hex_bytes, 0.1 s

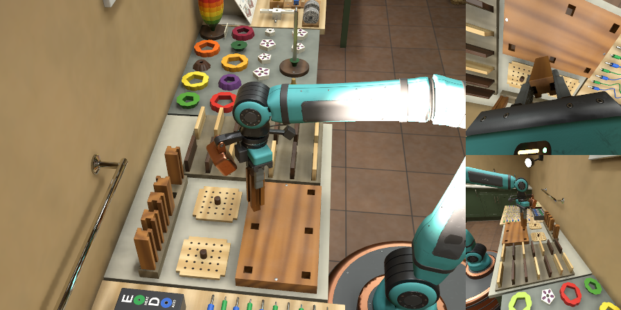R 11 951 983, 0 100 0, 37 0 -93, 36. Camera 1928, -3 66 75, 100 5 0

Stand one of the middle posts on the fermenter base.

9038A980F7F57FC963FFF
